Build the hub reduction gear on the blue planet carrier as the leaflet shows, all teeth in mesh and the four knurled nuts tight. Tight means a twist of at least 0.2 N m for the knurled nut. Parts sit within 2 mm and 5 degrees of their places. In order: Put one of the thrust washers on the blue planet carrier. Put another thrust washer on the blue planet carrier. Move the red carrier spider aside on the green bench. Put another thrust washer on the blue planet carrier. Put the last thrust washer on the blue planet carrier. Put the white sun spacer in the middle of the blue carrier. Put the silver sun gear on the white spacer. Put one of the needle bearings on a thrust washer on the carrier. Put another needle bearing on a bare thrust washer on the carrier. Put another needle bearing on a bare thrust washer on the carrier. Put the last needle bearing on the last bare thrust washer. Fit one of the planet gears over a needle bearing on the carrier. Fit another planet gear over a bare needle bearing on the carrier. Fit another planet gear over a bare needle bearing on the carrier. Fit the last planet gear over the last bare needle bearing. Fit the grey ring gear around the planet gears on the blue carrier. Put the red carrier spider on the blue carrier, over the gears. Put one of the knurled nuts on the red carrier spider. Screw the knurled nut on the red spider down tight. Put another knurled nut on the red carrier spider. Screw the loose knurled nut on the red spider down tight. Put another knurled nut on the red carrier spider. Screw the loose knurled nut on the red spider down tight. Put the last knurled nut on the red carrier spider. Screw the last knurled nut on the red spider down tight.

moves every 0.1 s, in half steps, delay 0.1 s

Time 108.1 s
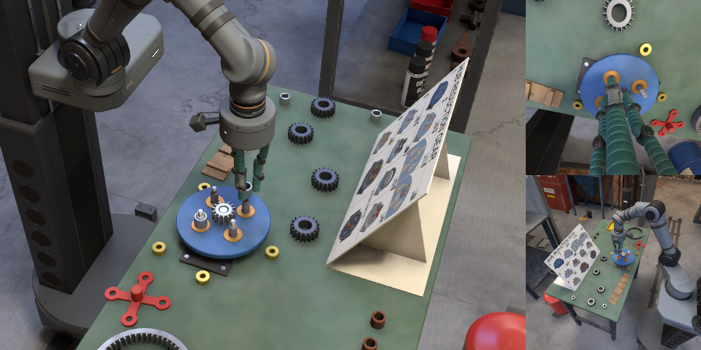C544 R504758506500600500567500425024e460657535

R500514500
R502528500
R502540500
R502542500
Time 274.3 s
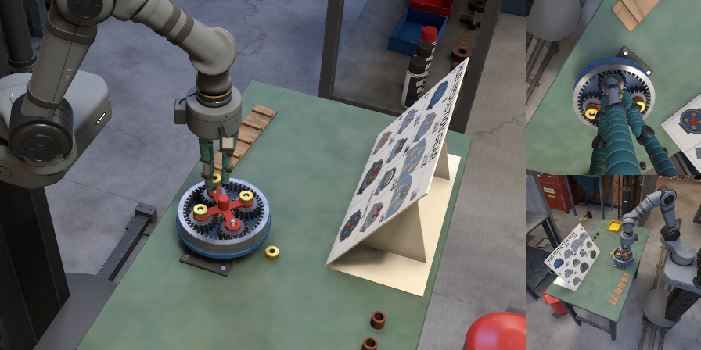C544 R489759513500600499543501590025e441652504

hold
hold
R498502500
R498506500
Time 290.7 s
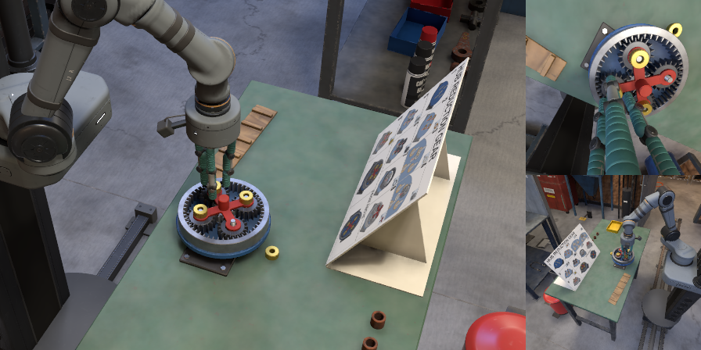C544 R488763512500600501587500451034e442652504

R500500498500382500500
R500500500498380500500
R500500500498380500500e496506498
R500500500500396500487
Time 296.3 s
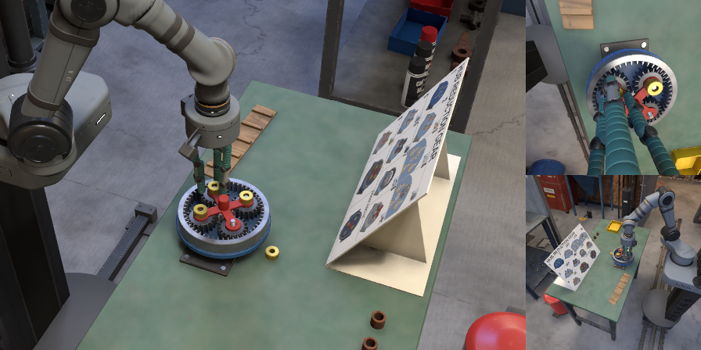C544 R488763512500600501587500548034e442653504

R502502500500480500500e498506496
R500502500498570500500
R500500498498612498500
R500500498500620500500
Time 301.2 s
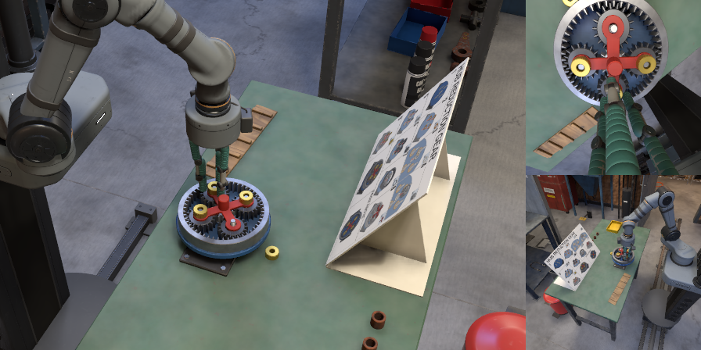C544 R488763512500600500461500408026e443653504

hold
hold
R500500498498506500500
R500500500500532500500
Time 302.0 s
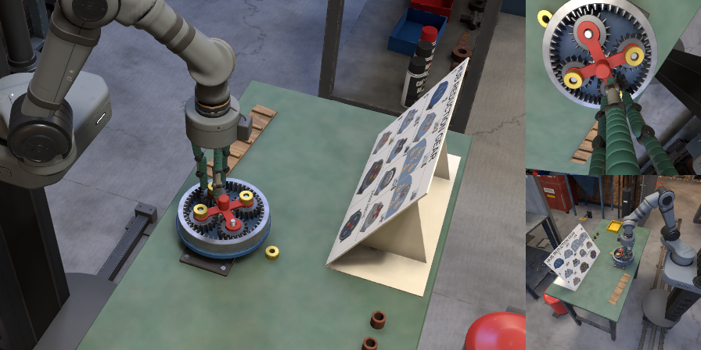C544 R488763512500600500422500438026e443652504

R500500500500576500500
R500500500500576500500
R500498500500576500500
R500500500500576500500
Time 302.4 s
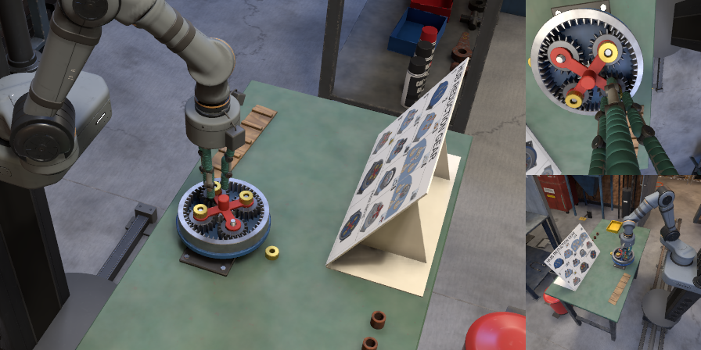C544 R488763512500600500402500482026e443652505

R500500500500576500500e498504498
R500500500500576500500
R500500500500576500500
R500500500500576500500
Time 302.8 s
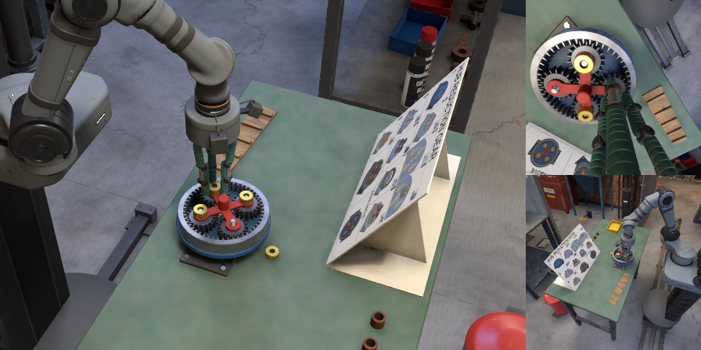C544 R488763512500600500407500537026e443652505

R500500500500576500500
R500500500500576500500
R500500500500572502500
R500500500500556500500
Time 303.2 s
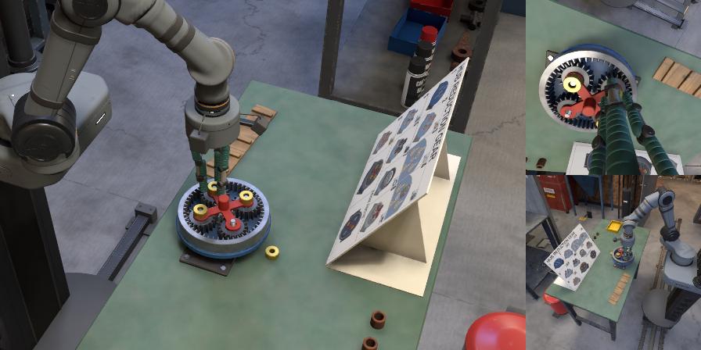C544 R488763512500600500440500580026e443652505

R500500500500538500500
R500500500500518500500
hold
R500500500500502500500
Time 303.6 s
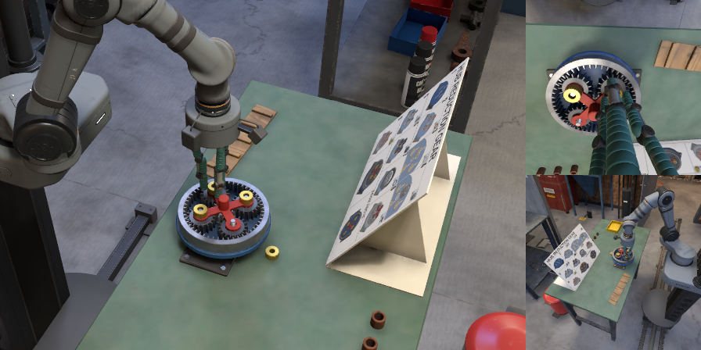C544 R488763512500600500460500592025e443652505

hold
hold
R500500500500500500490
hold
R500498500500510500500
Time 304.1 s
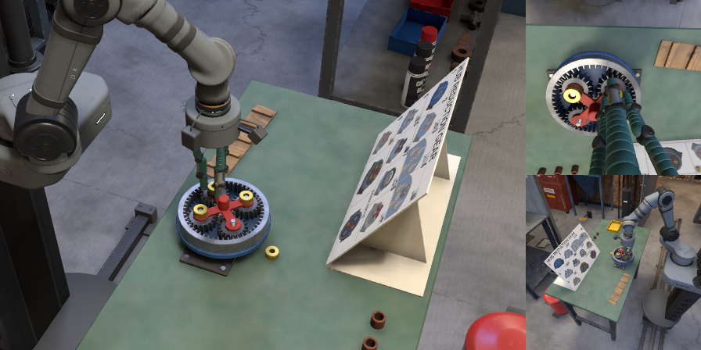C544 R488763512500600500461500592025e443652505

R500498500500524500500
R500498500500526500500
R500500500500516500500
hold
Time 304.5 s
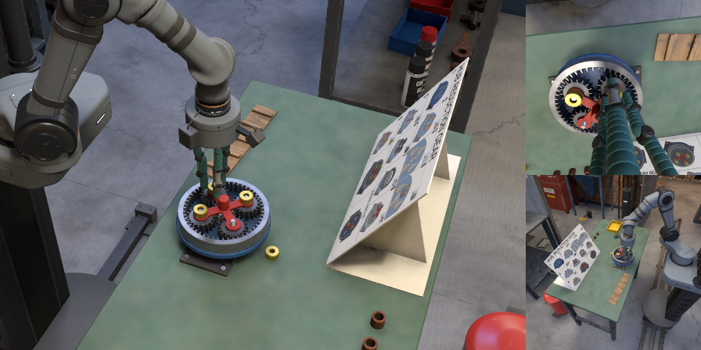C544 R488763512500600500473500596025e443652505

hold
hold
hold
R500500500500516500500
R500500500500528500500
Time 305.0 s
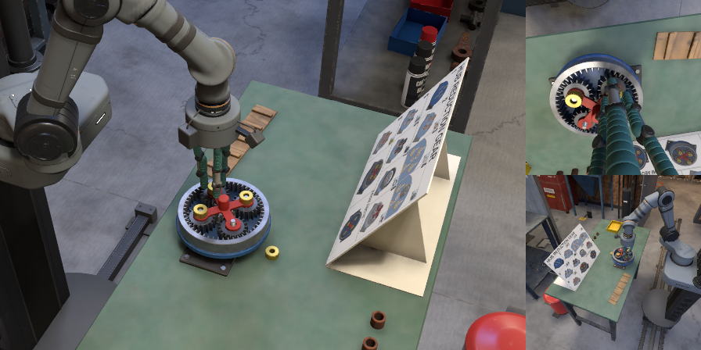C544 R488763512500600500475500597025e443652505

R500500500500522500500
R500500500500510500500
hold
hold
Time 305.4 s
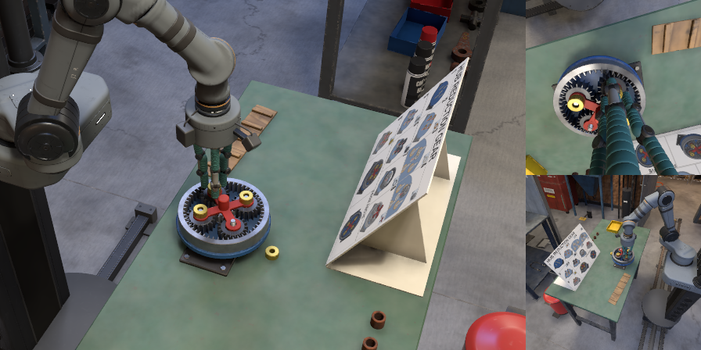C544 R488763512500600500487500599025e443652505

hold
R500500500500502500515
R500500500500502500509
hold
hold
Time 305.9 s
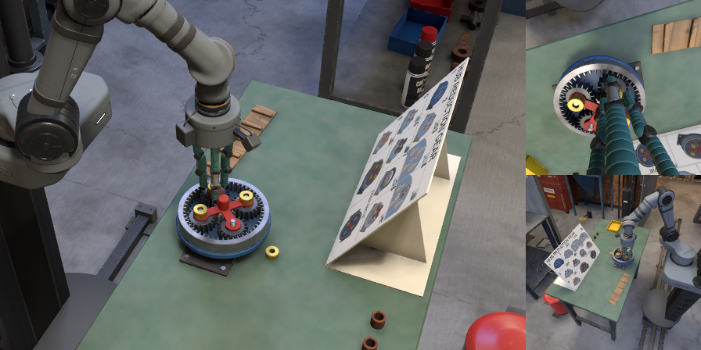C544 R488763512500600500488500599034e443652505

R500488500
R500466500
R514454486500490500500
R543456465500474500500
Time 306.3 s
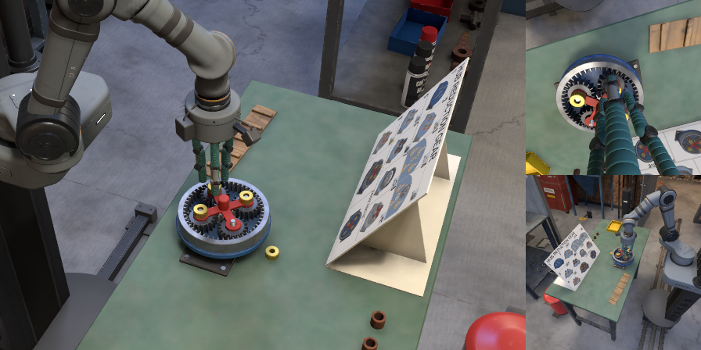C544 R489758512500600500487500599034e441651505

R565472445500460502509
R577494437500450502500
R579512436500446500500
R577522435498444498500
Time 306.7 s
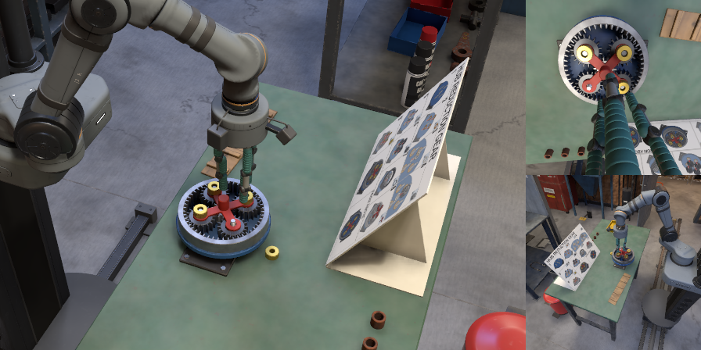C544 R502754501499600501457499590043e448653502

R573532437498444498500
R567548439498444498500
R551558451500448498500
R529560473500458498500e530542479
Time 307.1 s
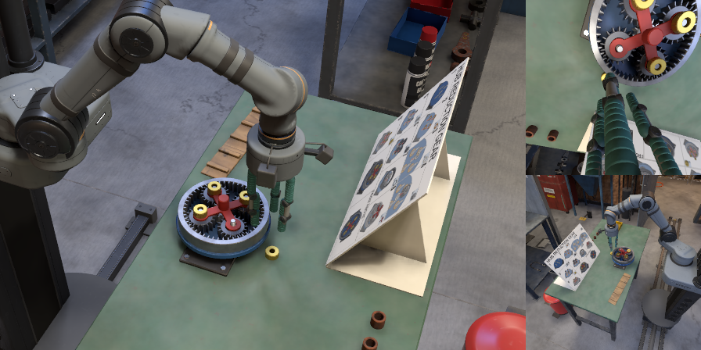C544 R518764487498600501422498562043e466665495

R512544490498472496500
R504520498
hold
hold
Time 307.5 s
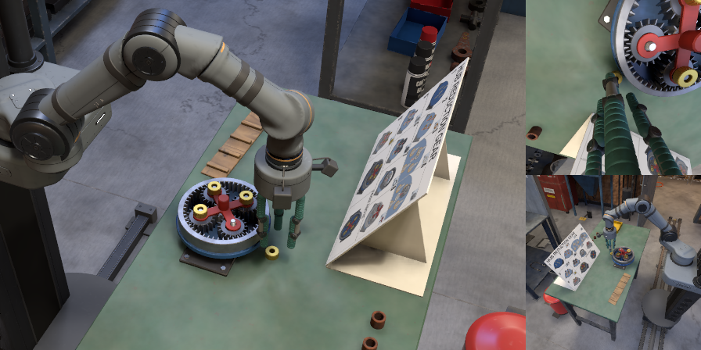C544 R520769486500600500415500552043e468669493

R500500498500500500500
hold
R500500500
R500508500
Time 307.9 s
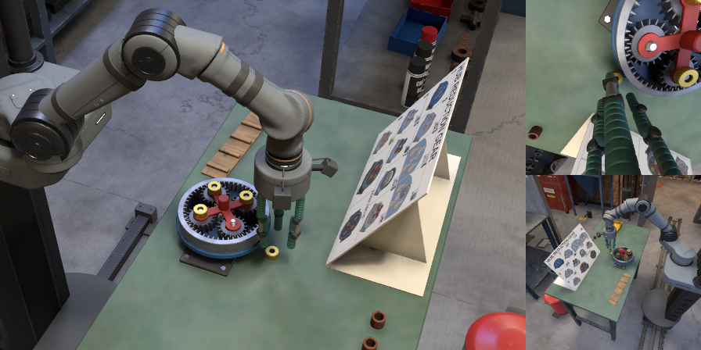C544 R520769485500600500415500552043e468669493

R498522500
R498536498
R500548498
R502548500
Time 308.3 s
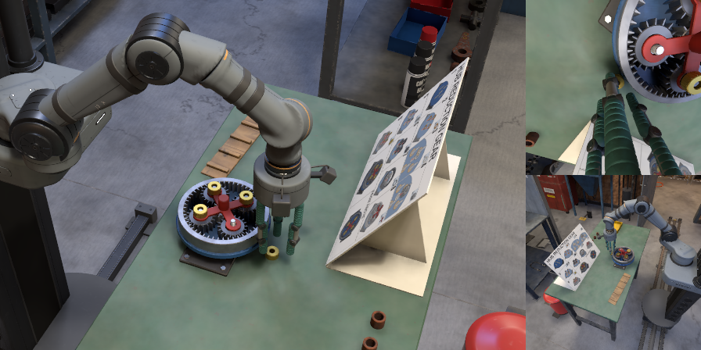C544 R520775485500600500415500552043e469670493

R502538500
R500522500
R500510500
R500502500500500498476
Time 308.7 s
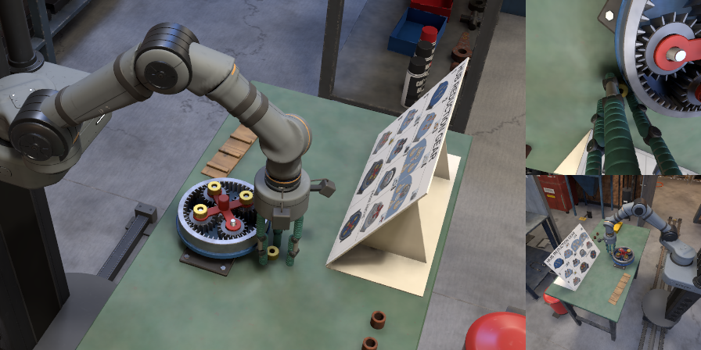C544 R520782485500600500415500552043e472674492

hold
hold
hold
hold
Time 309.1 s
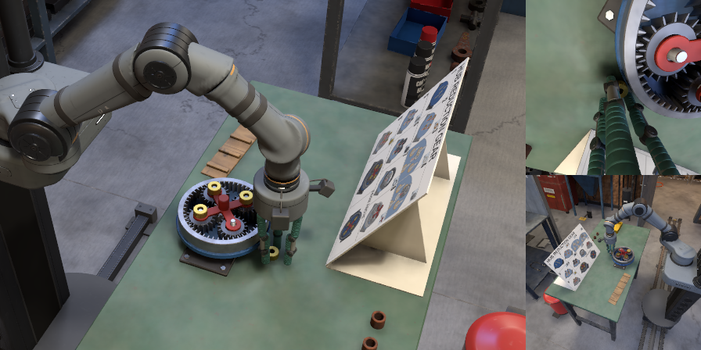C544 R520782485500600500415501552033e472674492

hold
hold
hold
hold
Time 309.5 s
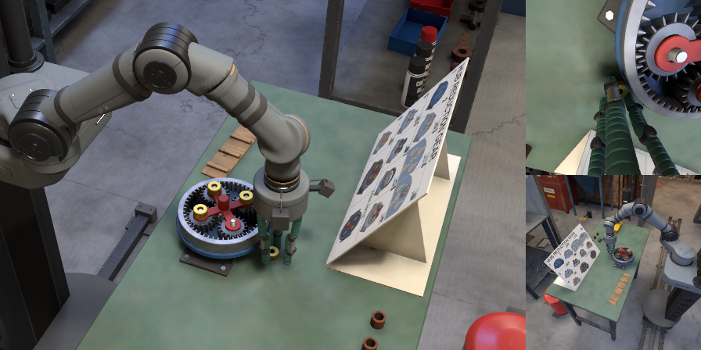C544 R520782485500600500415500552031e472674492

hold
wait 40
R500486500
R500462500
R500444502500486502500
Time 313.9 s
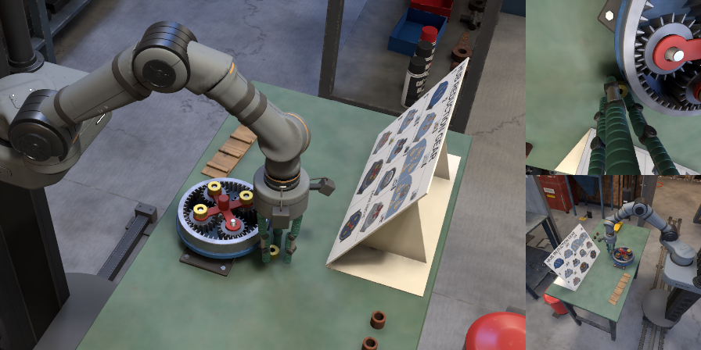C544 R520780485500600500415500552031e471674492

R498442502500464502500
R500450502500440500500
R498466500500422500500
R494476500500412502500
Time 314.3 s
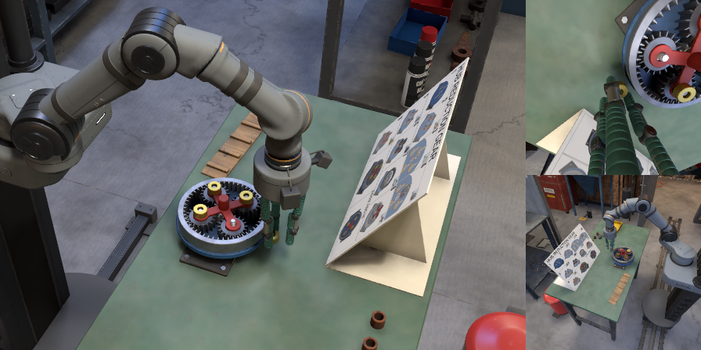C544 R520768486501600500402501521031e468668493

R492480500500410502500
R490480502500408500500
R486480502500408500500
R484482502500408502500
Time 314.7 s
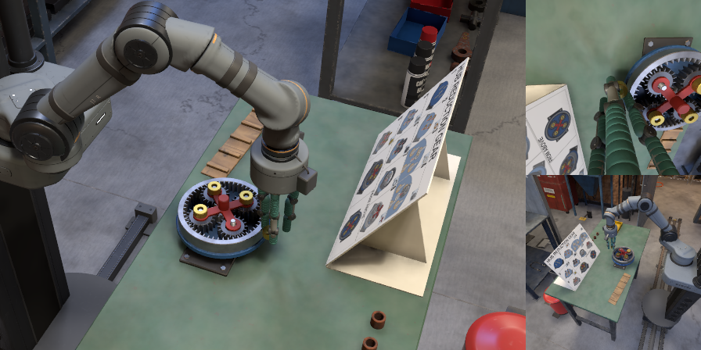C544 R517763486501600500415500447031e464665494

R484486504500410502500
R482490504500408502500
R480490504500410500500
R478492504502410500500
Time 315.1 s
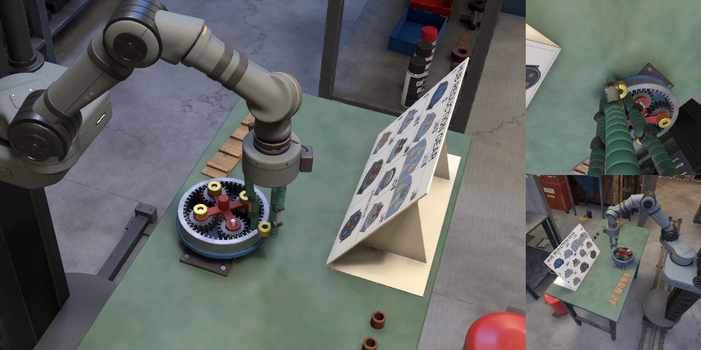C544 R514761486500600499460500408031e461663494

R476494504502408502500e478496496
R478494504500410502500e478498496
R478494504500410500500
R478494504500408500500
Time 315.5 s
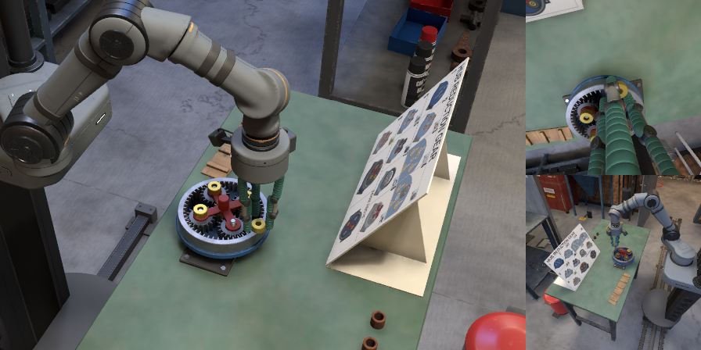C544 R509760487500600500527500404031e456662493

R478496504500410502500
R478496504500410502500
R476496504500408500500
R476494504500408500500
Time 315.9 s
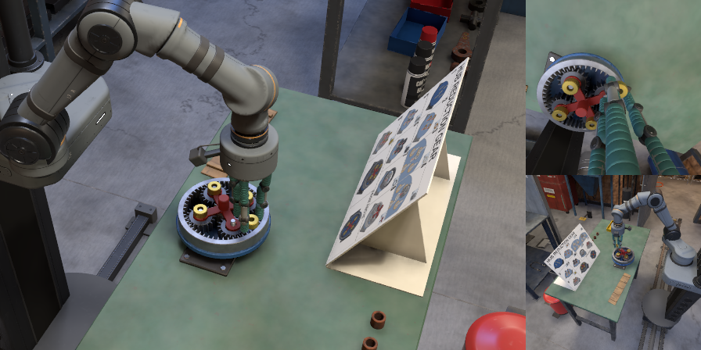C544 R504759488500600500582500443031e452660493

R476494504500410502500
R478496504500410502500
R478498504500408500500
R480504504500408500500
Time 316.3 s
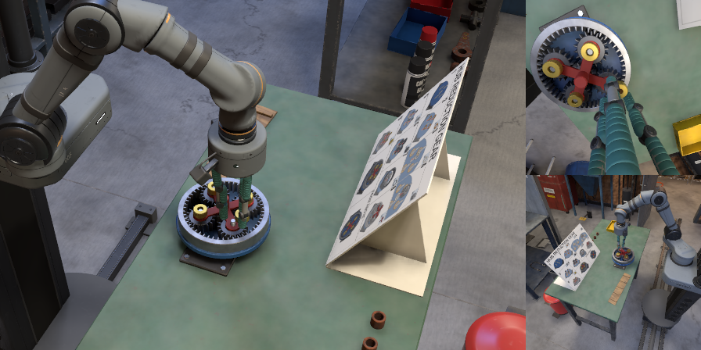C544 R499758489500600500599500517031e446657494

R484510502500410500500
R492512502500430500500
R498508502500466500500
hold
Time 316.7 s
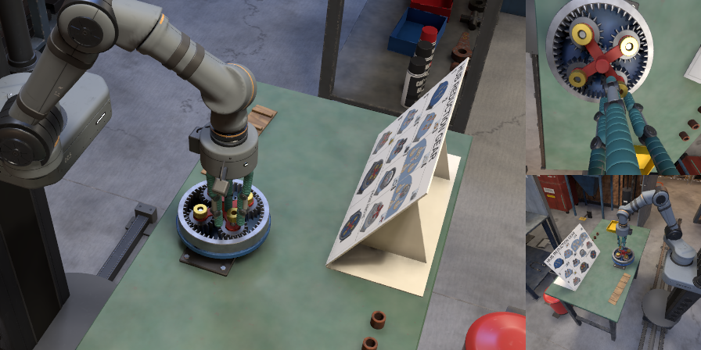C544 R496760489500600500579500561031e445657494

hold
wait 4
R498502498
R498502496
R498502496
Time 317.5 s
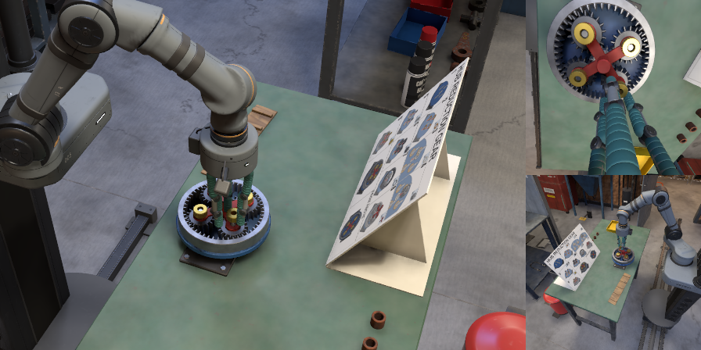C544 R496760489500600500579500561031e445657493

hold
hold
hold
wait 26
R500500502494500506500
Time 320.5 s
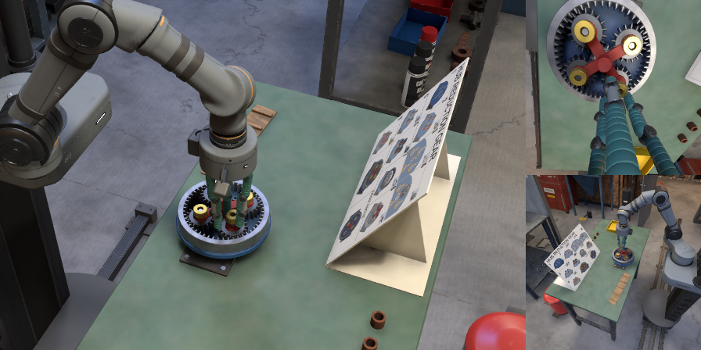C544 R496760488500600500579500561031e445657493

R500502502490500512500
R502508502492500510500
R500512502
hold
